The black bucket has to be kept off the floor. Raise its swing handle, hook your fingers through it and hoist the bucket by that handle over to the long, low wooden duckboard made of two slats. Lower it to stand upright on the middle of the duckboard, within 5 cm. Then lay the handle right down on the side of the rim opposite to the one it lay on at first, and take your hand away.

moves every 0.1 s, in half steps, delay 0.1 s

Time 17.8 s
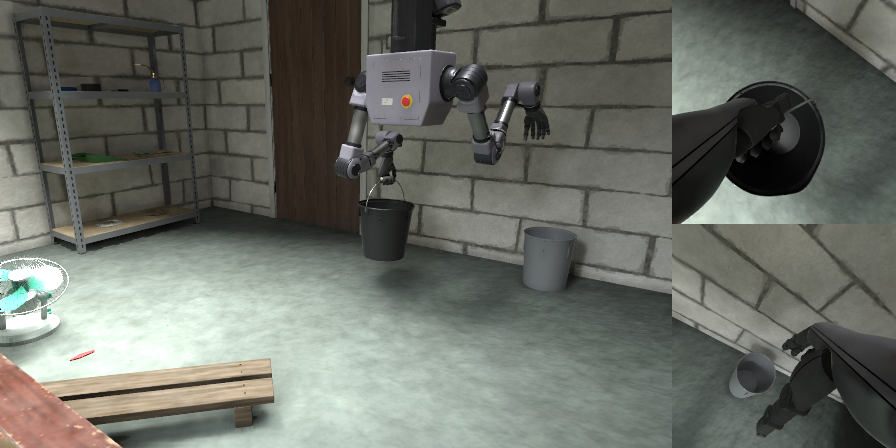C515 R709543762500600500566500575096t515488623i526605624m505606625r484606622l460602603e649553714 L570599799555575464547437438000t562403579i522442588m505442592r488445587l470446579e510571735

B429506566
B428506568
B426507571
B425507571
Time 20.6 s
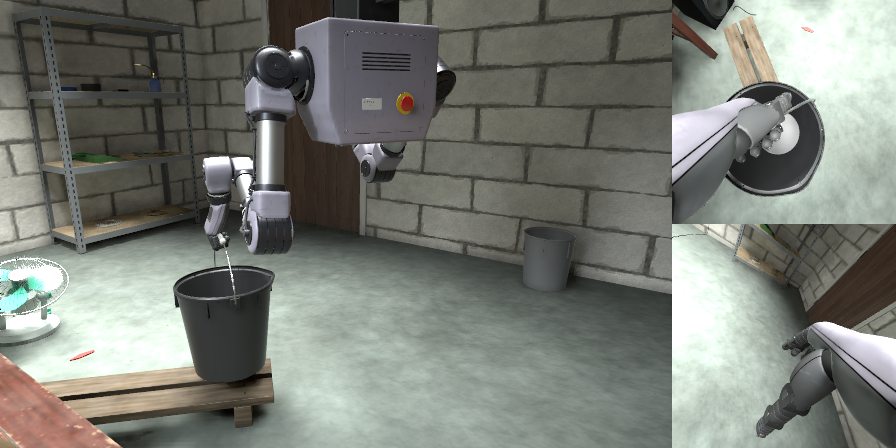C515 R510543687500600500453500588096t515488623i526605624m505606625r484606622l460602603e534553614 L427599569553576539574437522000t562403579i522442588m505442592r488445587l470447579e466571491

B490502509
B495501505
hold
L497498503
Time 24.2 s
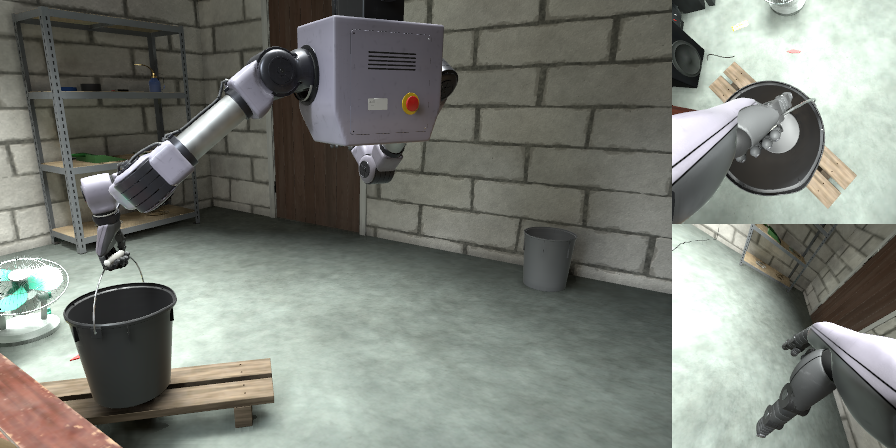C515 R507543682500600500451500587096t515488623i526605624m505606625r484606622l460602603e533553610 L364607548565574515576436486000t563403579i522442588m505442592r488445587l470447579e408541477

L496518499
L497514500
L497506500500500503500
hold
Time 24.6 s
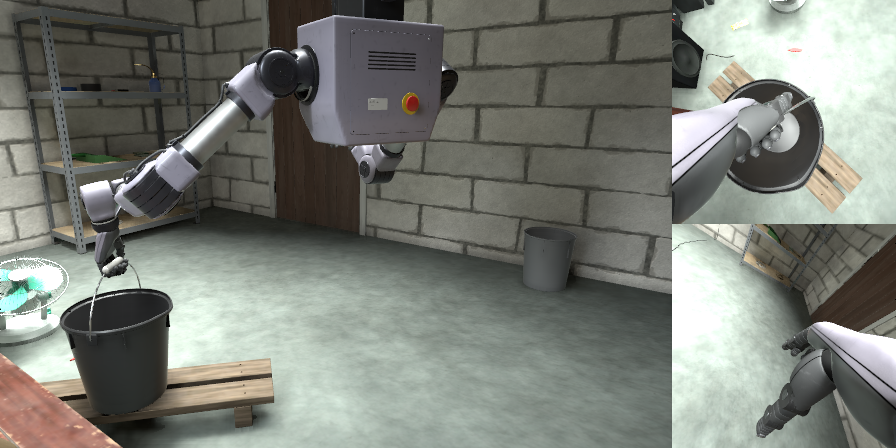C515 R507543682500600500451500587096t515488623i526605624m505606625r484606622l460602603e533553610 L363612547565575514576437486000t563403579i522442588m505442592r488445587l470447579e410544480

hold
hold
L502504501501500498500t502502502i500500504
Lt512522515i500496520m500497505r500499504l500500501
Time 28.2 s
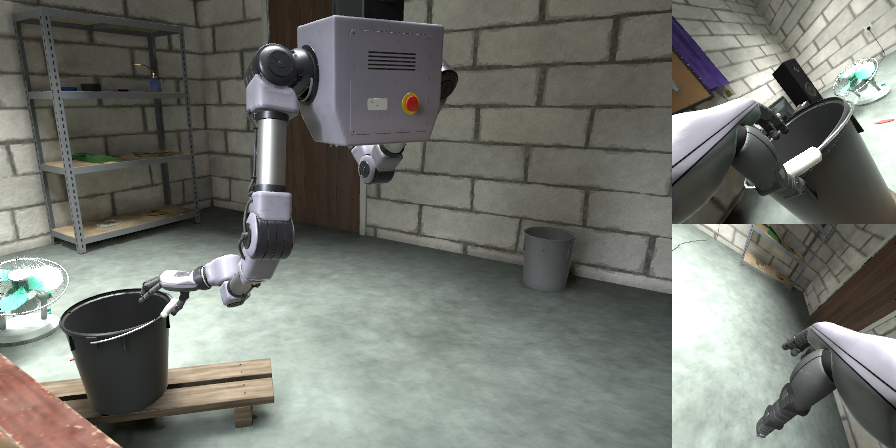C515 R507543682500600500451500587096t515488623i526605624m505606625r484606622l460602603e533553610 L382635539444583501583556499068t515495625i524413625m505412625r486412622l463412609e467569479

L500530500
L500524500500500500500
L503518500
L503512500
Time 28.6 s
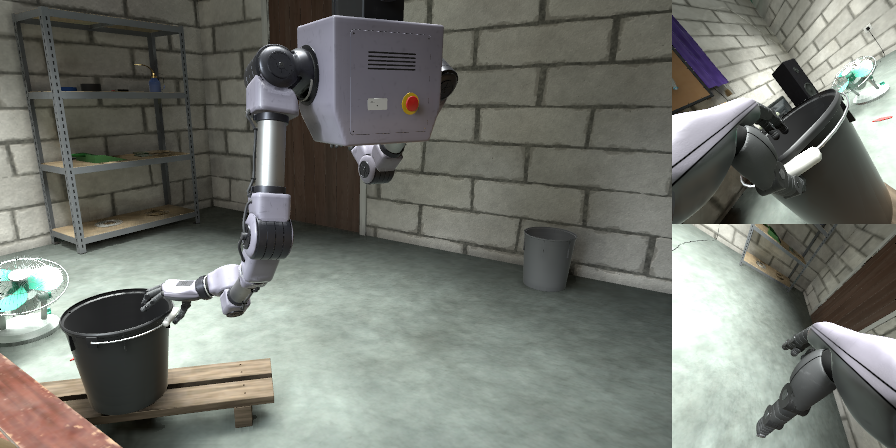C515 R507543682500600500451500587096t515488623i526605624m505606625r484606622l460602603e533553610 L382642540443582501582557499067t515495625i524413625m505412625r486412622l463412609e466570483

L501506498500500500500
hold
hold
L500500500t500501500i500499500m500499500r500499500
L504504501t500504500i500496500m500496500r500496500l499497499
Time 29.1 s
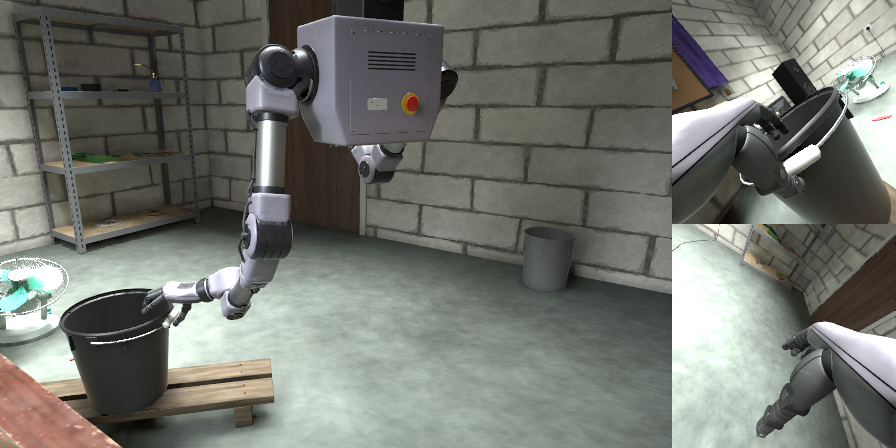C515 R507543682500600500451500587096t515488623i526605624m505606625r484606622l460602603e533553610 L382643539443582501582557499067t515494625i524413625m505412625r486412622l463412609e466570484

L510506501t500508500i501492500m500493500r499493500l499494498
L523496498t500510500i501490500m500490500r499490500l498492497
L535478499500500497500t500511499i501489500m500489500r499489500l498492496
L541454498499500489500t500510498i501490499m500489500r499490500l498492496
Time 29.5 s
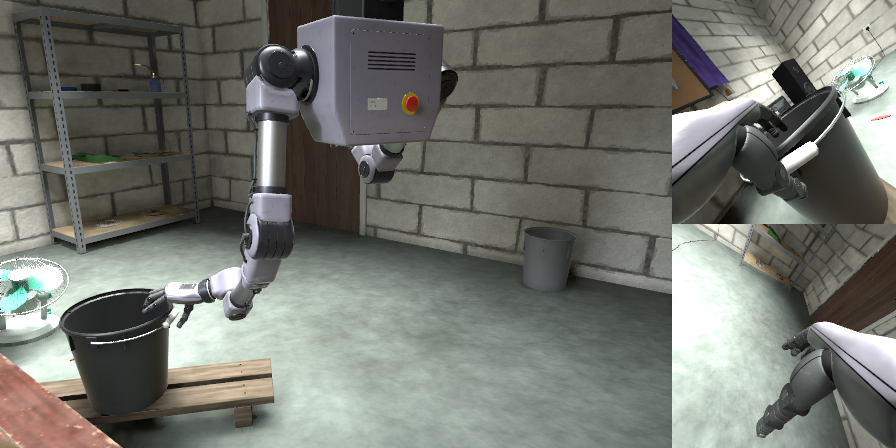C515 R507543682500600500451500587096t515488623i526605624m505606625r484606622l460602603e533553610 L384643539443582501582557499082t515502625i525405625m505405625r485405622l462406607e467570483

L541434498499500483500
L535418499500500479500t500504499r500496500
L530408499500500479500
L523402501500500479500
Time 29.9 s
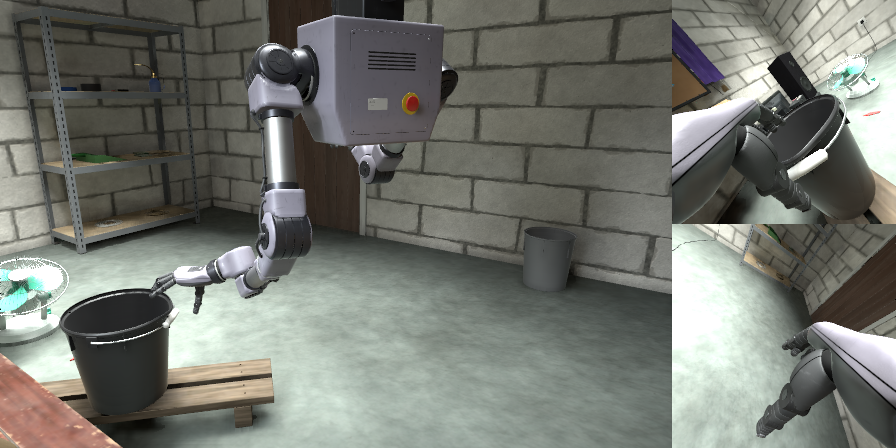C515 R507543682500600500451500587096t515488623i526605624m505606625r484606622l460602603e533553610 L393630539453588501588547499096t515512623i526395625m505394625r484394622l461400604e477567475

L514398502500500479500
L504398501498500480500
L497404500498500480500
L493430502497500485500
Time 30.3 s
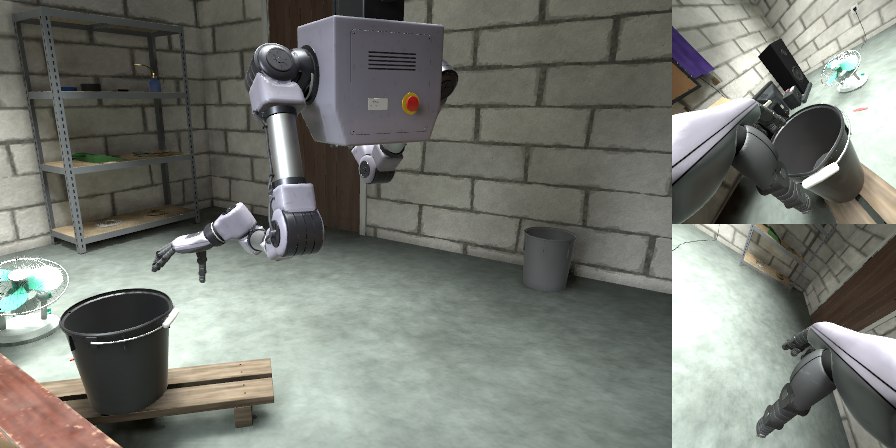C515 R507543682500600500451500587096t515488623i526605624m505606625r484606622l460602603e533553610 L398609539468595501595532499096t515512623i526395625m505394625r484393622l461399604e482564471

L493454502498500490500
L497478500
hold
L500500500500500500500
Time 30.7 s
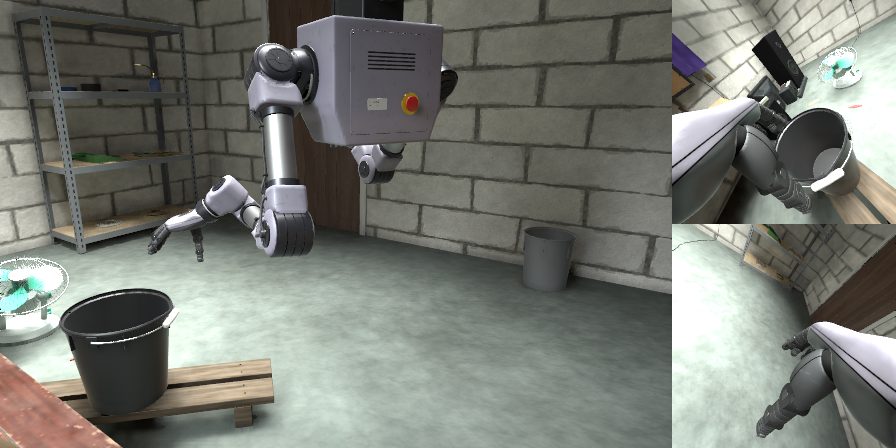C515 R507543682500600500451500587096t515488623i526605624m505606625r484606622l460602603e533553610 L397598539476597501597524498096t515512623i526395625m505394625r484393622l461399604e478565470

hold
hold
hold
hold
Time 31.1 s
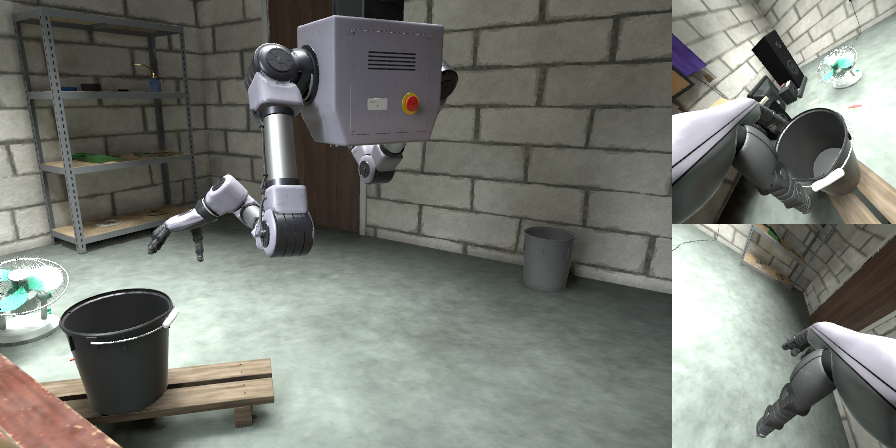C515 R507543682500600500451500587096t515488623i526605624m505606625r484606622l460602603e533553610 L397598539476597501597524498096t515512623i526395625m505394625r484393622l461399604e478565470

hold
hold
hold
hold
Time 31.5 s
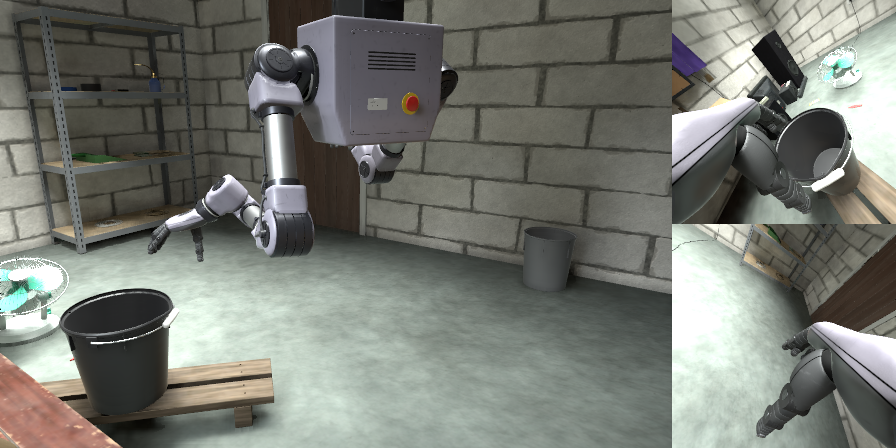C515 R507543682500600500451500587096t515488623i526605624m505606625r484606622l460602603e533553610 L397598539476597501597524498096t515512623i526395625m505394625r484393622l461399604e478565470

hold
hold
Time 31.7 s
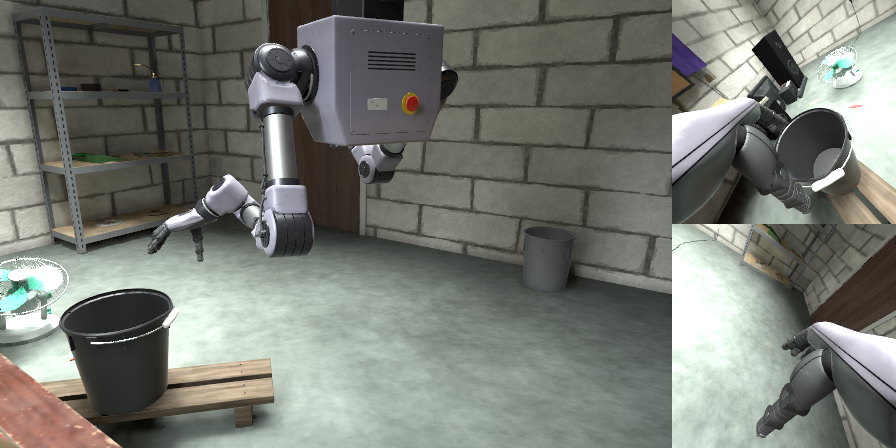C515 R507543682500600500451500587096t515488623i526605624m505606625r484606622l460602603e533553610 L397598539476597501597524498096t515512623i526395625m505394625r484393622l461399604e478565470

hold
hold
hold
hold
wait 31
done
